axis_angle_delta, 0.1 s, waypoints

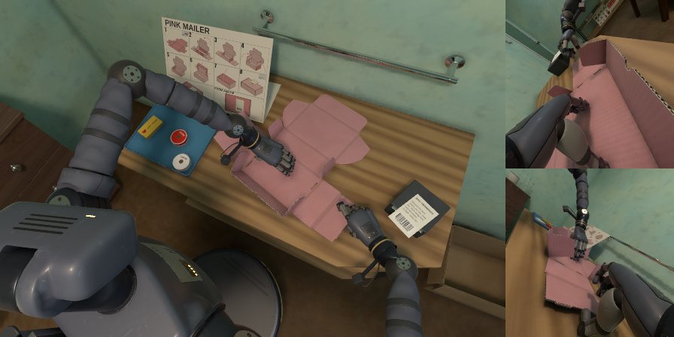R 500 -223 26, 23 52 -82, 32 76 57, 32, tips 16 14 107, 16 78 107, 6 44 74, -10 40 66, -21 39 60. L 522 61 14, 16 0 -99, -11 99 -2, 96, tips 15 14 121, 21 -106 124, 4 -106 125, -13 -107 122, -28 -104 102. Base. Camera 203 -248 945, 26 35 -90, 62 -78 -12

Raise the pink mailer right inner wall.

right position: 0.3 1.3 0.8; rotation: 0.55 0.83 0.12 0.8; gripper: 2.7; thumb: 0.2 0.5 -0.1; index: 0.0 0.0 0.1; middle: 0.0 0.0 0.0; ring: 0.0 0.0 0.0; little: 0.1 0.0 0.0
left position: -0.1 0.3 -1.6; rotation: -0.04 0.79 -0.61 1.3; gripper: 8.9; thumb: -0.1 -0.7 0.1; index: 0.0 0.0 -0.1; middle: 0.2 0.3 0.2; ring: 0.0 0.1 0.0; little: 0.0 0.1 0.0
base: 0.0 0.0 0.0
